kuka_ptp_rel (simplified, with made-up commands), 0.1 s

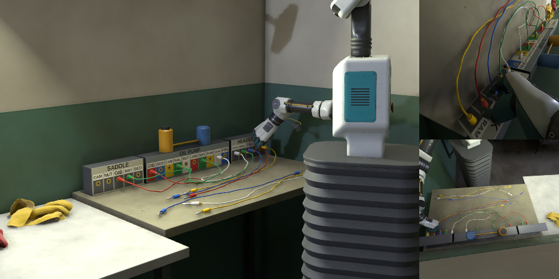R joints 15 60 68 73 -57 -103, 463 -675 883, 41 -57 -72, 48 80 -36, 13, tips 15 28 125, 15 67 126, 7 44 71, -10 40 63, -21 39 58. Torso joints 360. Base. Camera -96 1880 1442, 29 -94 -20, -95 -30 -1

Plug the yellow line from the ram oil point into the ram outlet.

PTP_REL {A1 0.06, A2 -0.02, A3 1.78, A4 -1.83, A5 -1.93, A6 6.11}
GRIP(12.4)
SET_ring({ring_x 0.0, ring_y -0.1, ring_z 1.7})
